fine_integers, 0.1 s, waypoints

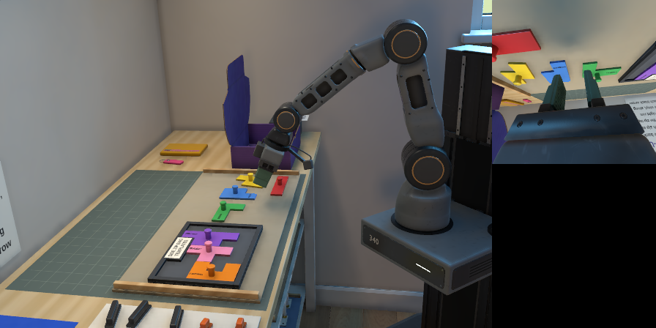R 387 -272 903, 33 -25 -91, 60 80 0, 33. Base. Camera 1067 900 1451, -45 -82 -35, -87 49 -6
38688,-27241,90269,8581,25949,-1856,3334,0,0,0

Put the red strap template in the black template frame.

33608,-30103,90269,12501,24548,-2617,3334,4,0,-1
